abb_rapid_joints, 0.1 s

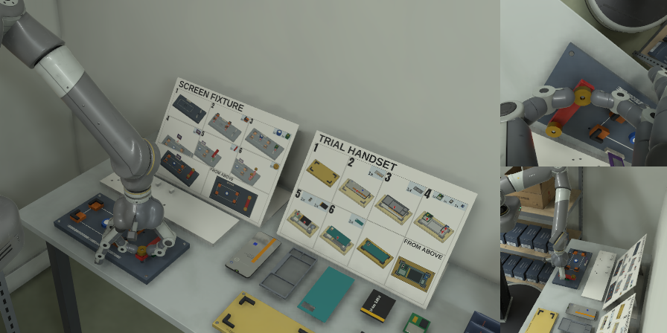R joints -25 71 -50 125 82 55 144, 424 -156 48, 0 0 -100, -28 96 0, 19, tips 0 -23 158, 30 95 176, 0 19 160, -30 95 176. Torso joints 906. Base. Camera -378 -623 964, 79 21 -58, 31 -95 8
MoveAbsJ [-25.3,70.7,-50.4,125.3,81.7,54.6,144.1], vmax, fine, tool0;
g_MoveTo 18.8;
Set_thumb [0.0,-23.4,157.8];
Set_index [30.3,94.6,176.1];
Set_middle [0.0,18.7,160.0];
Set_ring [-30.3,94.8,175.6];
Set_torso [905.9];
Set_base [0.0,0.0,0.0];

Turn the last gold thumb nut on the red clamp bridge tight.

MoveAbsJ [-24.6,69.9,-49.7,125.3,81.6,53.4,131.6], vmax, fine, tool0;
g_MoveTo 21.8;
Set_thumb [0.0,-26.0,157.3];
Set_index [30.3,95.4,176.0];
Set_middle [0.0,20.2,159.5];
Set_ring [-30.3,95.2,175.6];
